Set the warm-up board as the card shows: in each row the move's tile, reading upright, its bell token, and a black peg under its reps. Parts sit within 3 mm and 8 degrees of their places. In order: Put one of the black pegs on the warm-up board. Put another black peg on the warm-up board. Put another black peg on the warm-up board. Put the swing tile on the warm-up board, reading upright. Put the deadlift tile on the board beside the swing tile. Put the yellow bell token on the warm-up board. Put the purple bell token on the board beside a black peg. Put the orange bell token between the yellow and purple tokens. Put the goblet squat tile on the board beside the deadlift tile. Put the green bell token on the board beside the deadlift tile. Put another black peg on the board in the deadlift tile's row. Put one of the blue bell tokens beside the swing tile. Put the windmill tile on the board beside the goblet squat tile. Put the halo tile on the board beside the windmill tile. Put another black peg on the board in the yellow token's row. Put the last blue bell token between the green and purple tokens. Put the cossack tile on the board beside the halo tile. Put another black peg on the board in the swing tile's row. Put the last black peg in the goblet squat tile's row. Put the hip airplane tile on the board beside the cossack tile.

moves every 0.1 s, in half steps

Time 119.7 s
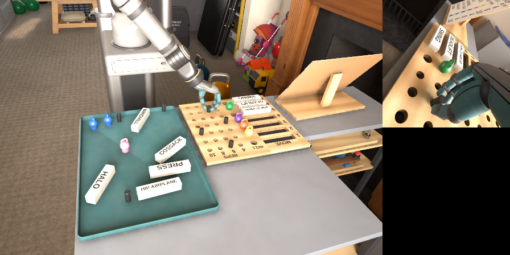C537 R523628453504600501600496503012t513526605i519552606m504550605e445523447

Rm500507501
Ri499503499m500505500
hold
R499496498m500501500
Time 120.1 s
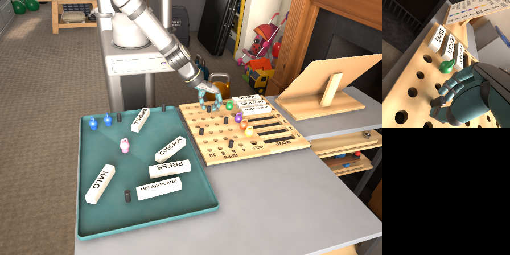C537 R523628453504600501600496503021t513522605i518556605m504555605e445523447

R498480499
R491462496500502500500t500498500i500502500m500503500
R462448492500506500500t500493500i500507500m500508500
R430442483500512500500
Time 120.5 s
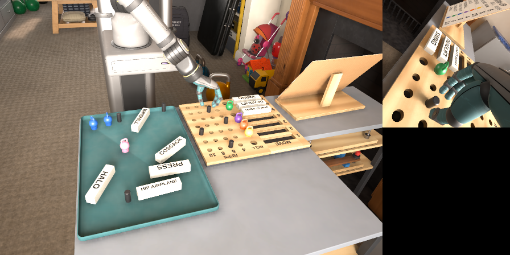C537 R521623452504600501600496502029t513519605i518560605m504561605e443518449

R395448474501518502500
R370458469501520502500
R355470467501522502500
R350478464501524502500
